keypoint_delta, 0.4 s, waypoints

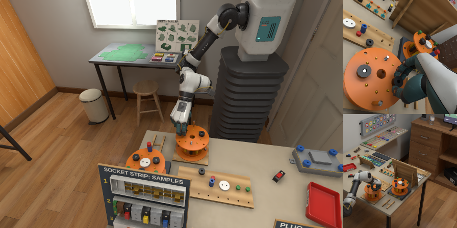R 36 572 550, 1 100 0, -40 1 -92, 19, tips 16 30 124, 24 64 125, 6 64 125, -10 43 56, -22 42 51. Base. Camera 685, -2 65 76, 100 4 0

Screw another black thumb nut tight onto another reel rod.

R500501498505500472490499530t501515495i498492498m500492496r500500500l500500500 B500500500
